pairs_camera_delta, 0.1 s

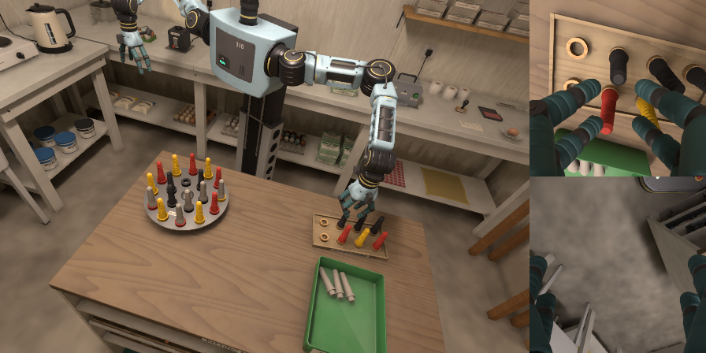R -526 -459 1171, -13 70 70, 76 53 -39, 112, tips 19 -66 131, 19 66 131, -19 66 131, -19 -66 131. L 289 112 946, -13 71 70, 99 4 15, 27, tips 19 22 131, 19 -21 131, -19 -21 131, -19 21 131. Base. Camera 829, 13 -70 -70

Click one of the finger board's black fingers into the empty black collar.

L: position x=-2 y=+17 z=+16 thumb thumb_x=+0 thumb_y=+0 thumb_z=+0 index index_x=+0 index_y=+0 index_z=+0 middle middle_x=+0 middle_y=+0 middle_z=+0 ring ring_x=+0 ring_y=+0 ring_z=+0 | base forward=+0 left=+0 turn_left=+0.0
